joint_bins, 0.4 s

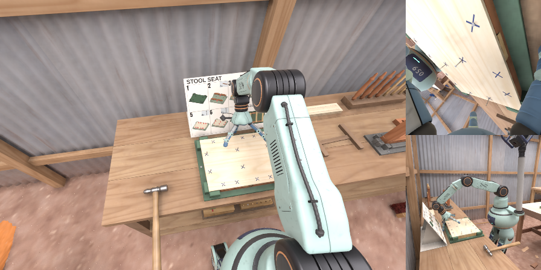R joints 6 63 66 -3 82 55, 473 -67 845, -59 1 -81, 40 -87 -30, 142, tips 0 -109 127, 96 56 128, -95 55 129. Torso joints 309. Base. Head -10 54. Camera 42 198 1551, 58 -10 -81, -17 -99 0

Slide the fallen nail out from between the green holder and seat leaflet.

128 129 123 128 132 128 255 128 128 128 128 128 128 128 128 128 128 128 128 128 128 128
